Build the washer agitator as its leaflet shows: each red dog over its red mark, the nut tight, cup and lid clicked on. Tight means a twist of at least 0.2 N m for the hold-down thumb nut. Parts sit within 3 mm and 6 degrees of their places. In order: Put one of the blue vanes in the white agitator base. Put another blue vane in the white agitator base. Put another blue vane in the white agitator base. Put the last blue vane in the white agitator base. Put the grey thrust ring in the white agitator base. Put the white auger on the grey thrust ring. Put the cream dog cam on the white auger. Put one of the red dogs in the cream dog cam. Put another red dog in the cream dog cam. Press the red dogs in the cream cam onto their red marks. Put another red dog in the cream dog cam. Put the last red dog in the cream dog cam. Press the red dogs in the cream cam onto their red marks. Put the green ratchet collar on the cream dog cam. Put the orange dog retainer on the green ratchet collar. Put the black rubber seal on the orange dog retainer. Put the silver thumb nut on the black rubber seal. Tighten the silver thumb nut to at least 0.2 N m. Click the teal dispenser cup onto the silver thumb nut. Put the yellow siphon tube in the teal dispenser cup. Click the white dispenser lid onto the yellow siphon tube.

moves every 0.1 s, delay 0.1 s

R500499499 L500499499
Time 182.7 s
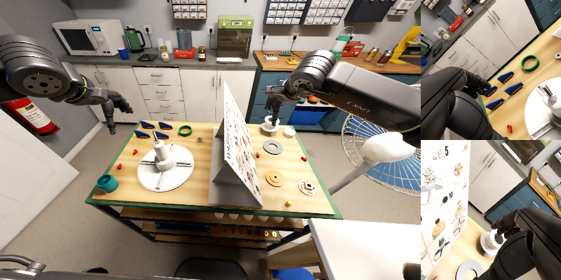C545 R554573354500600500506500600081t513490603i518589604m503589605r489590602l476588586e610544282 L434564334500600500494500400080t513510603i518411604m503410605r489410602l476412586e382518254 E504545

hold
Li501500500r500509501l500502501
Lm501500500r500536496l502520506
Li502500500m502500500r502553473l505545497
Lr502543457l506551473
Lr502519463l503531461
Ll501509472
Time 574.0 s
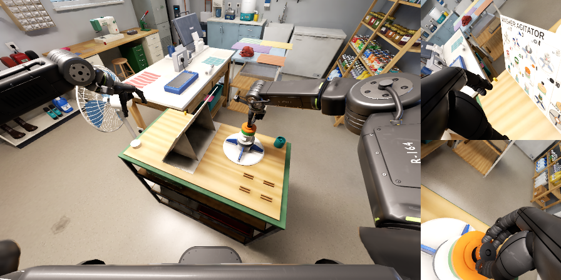C548 R549614378486598489575518563020t513523604i520555605m505555605r492534548l482534544e577540307 L430579360501600501458501409080t512507604i520414605m506415605r492466555l482467550e383542273 E500549

R501501495499572499500t501516495i498493498m500492497e439507514
R501499496500560499500t502518495i498492498m500491497r499501499e438502512
R499498497501539499500m500492498
Rm500493498r500501500
Rt500517494i499491497m500492497r500501500
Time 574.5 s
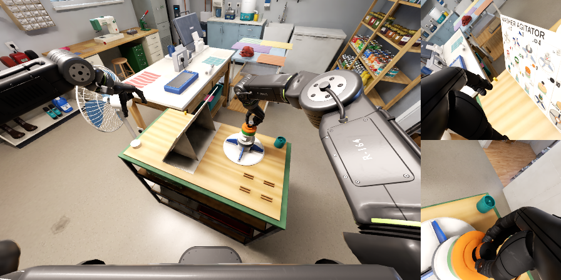C549 R550614377483599500599517498019t514524604i520556605m505555605r491535547l482535543e560540310 L430579360501600501458501409080t512507604i520414605m506415605r492466555l482467550e383542273 E500549

R501499498
Rt499513496i499492498m500492497
Rt499508498i499496499m500496499
Rt500503500i500499500m500498500
R501499498500496500500t501500500i500501500m500501500
R501499498499477500500t500499500i500501500e514495498
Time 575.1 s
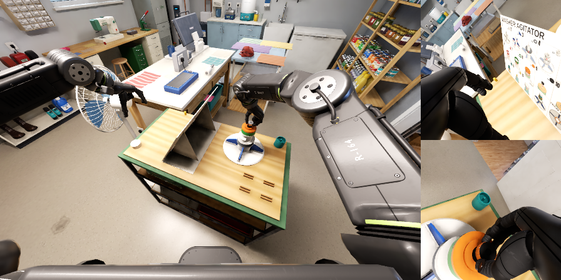C548 R549613378483599501598517496021t513523604i521556605m505556606r491536547l482535543e559540310 L430579360501600501458501409080t512507604i520414605m506415605r492466555l482467550e383542273 E500549

R502500499500456500500t500498500i500501500m500502500
R502500500500440500500t500498500i500502500m500502500e542489492
R501499500500433501500t500496500i500504500m500504500e552498489
R500498500500430501500i500503500e556509487
R499498500500429501500r500499502l500500501
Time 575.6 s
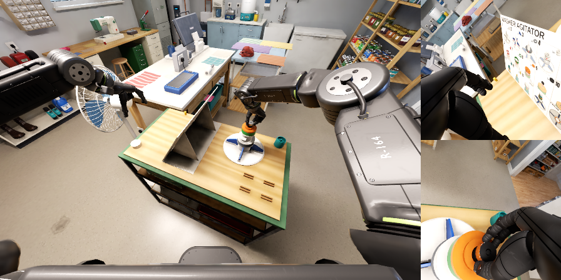C548 R549614378487598489580517557028t514519604i521560605m505560606r491536547l482535543e575537307 L430579360501600501458501409080t512507604i520414605m506415605r492466555l482467550e383542273 E500549

R499498500501428501500t499499500r500498503l501498503
R499498499501428501500t499499500i499501500r500498505l500498504
R499498499501428501500r500500504l500499502
R500499499501432501500r500500502l500500501
R501499500502451501500r500500502l501500501
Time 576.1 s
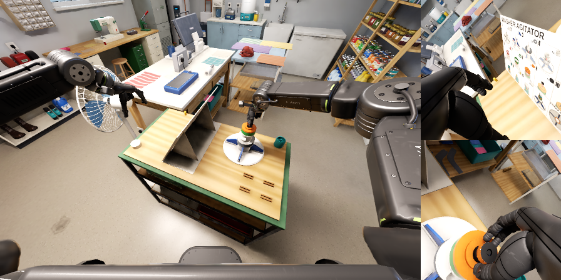C548 R548614377502598481495519598031t513517604i520562605m505561606r492534552l482533547e589543302 L430579360501600501458501409080t512507604i520414605m506415605r492466555l482467550e383542274 E500549

R502499500502472501500
Rr500500502l500500501
Rr500500502l500500501
Rl500500501
Rl500500501
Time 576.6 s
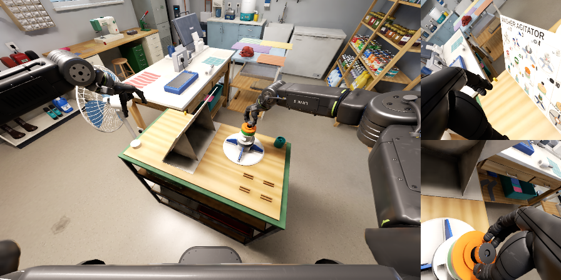C548 R549614378507599484463517591032t513517604i520562605m505561606r492534555l482533548e591545301 L430579360501600501458501409080t512507604i520414605m506415605r492466555l482467550e383542274 E500549

Rl500500502
Rt500505500i500495500m501494500
R500500498500501500500
R500500498500502500500i500495500m500494500
R500499498500503500500i500495500
R501499499500510500500t501505499i500498499m500497498l501500499
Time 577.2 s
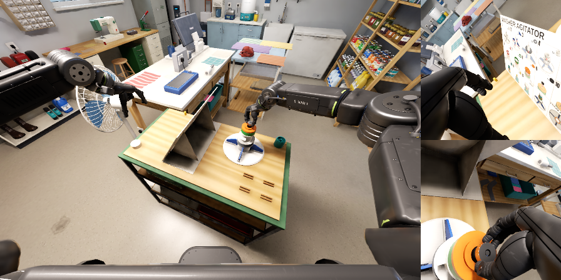C548 R549614378507599484464517592023t512521605i520556606m505556606r492534555l482533550e591545301 L430579360501600501458501409080t512507604i520414605m506415605r492466555l482467550e383542273 E500549

R501499499500522500500t501511497i500496498m500494497r500500497l501500498
R502499498500533500500t502515496i499495498m500493497
R502499498500540500500l501500498
R501499499501535500500i499494499m499492498r500500498l500500498e485488506
R501499499501524500500t502515496i499492498m499491497r500500498
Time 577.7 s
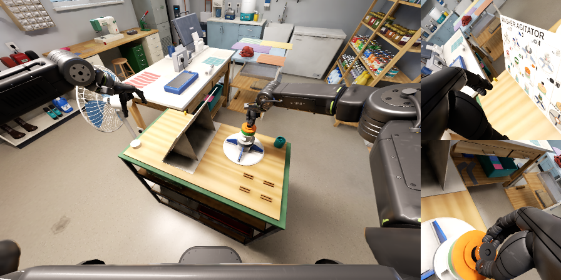C548 R549614378500598482503518598020t513523604i520556605m505555605r492534552l483533547e588541302 L430579360501600501458501409080t512507604i520414605m506415605r492466555l482467550e383542273 E500549

Rr500500498l500500498
Rt502517495i499492498r500500498
Rr500500498l500501498
Rr500500498
R501499499500503500500t502513496i499494498m500493497r500501498l500501498
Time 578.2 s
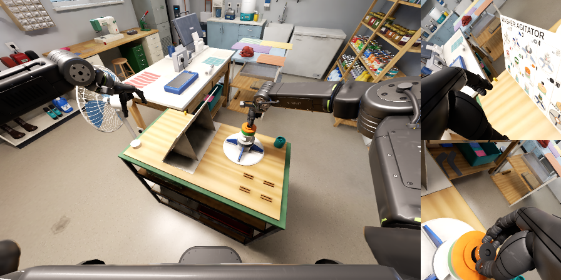C548 R549614378498599483514517598020t512523604i520555605m505555605r492534549l482534544e587540303 L430579360501600501458501409080t512507604i520414605m506415605r492466555l482467550e383542274 E500549

R501499498499520500500
R502499498499540500500l500501499
R502499498500556500500i499494499r500501499
R502499497500563500500t501515495i499493498m500492497
R502499497501565499500t501518495i499492498
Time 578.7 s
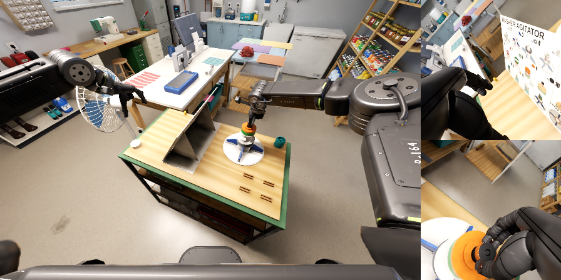C548 R549614378488598487567518572020t513523604i520555605m505555605r492535547l482535543e580539305 L430579360501600501458501409080t512507604i520414605m506415605r492466555l482467550e383542273 E500549

R501499496500566499500t502520493i499491497m500491496r499501499e456509514
R501500496500566499500e449508513
R501500496500563499500e441505511
R500499497500546499500m500491497e452504507
R500498498
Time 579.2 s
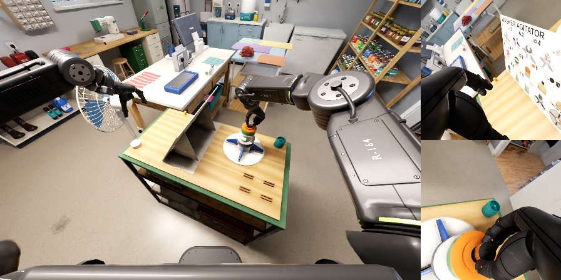C548 R550614377483598499598517504019t513523604i520555605m505554604r491536547l482535543e562540310 L430579360501600501458501409080t512507604i520414605m506415605r492466555l482467550e383542273 E500549

hold
Rt501517495i498492498m499492497
R501499498500501500500t501513497i498494499m499493498
hold
Rm500494498
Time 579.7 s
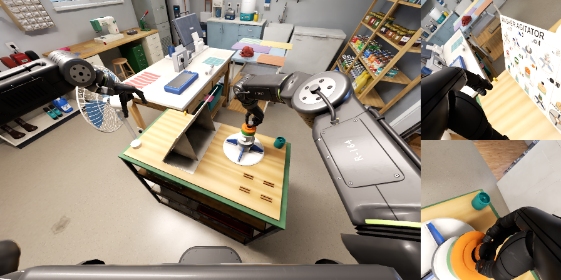C548 R549614377483599500598517495020t512523604i520556605m505555605r491536547l482535543e559541310 L430579360501600501458501409080t512507604i520414605m506415605r492466555l482467550e383542273 E500549

Rt501507498i500497499m500497499
Rt500500499i500499500m500499500
R501500498501488500500t500499500i500501500m500501500
R501500499501467501500t500499500i500501500m500501500e522489496
R501499499500447501500t500498500i500502500m500502500e536485492
R500499500500435501500t500497500i500503500m500503500e547493490
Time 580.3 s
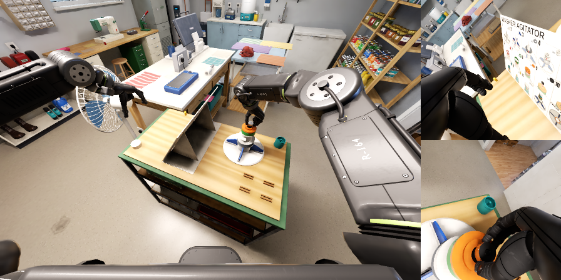C548 R550614377483599496596517523024t513520604i520558605m505557606r491536547l482535543e565538309 L430579360501600501458501409080t512507604i520414605m506415605r492466555l482467550e383542273 E500549

R500499500500431501500t500496500i500503500m500504500e555505487
R500498500501429501500m500504500r500499501l500500501
R500498500501429501500l500499503
R499498500501428501500i500501500r500498505l500499502
R499498500501428501500r500499504l501499504
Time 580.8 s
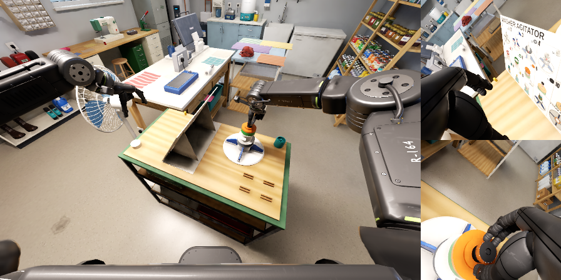C548 R549614377494598482534519592032t513517604i520561605m505562606r491535549l481534545e584539304 L430579360501600501458501409080t512507604i520414605m506415605r492466555l482467550e383542273 E500549

R499499499501428501500
R500499500502441501500r500500502l500500502
R502499500502462501500l500500501
Rr500500502l500500501
hold
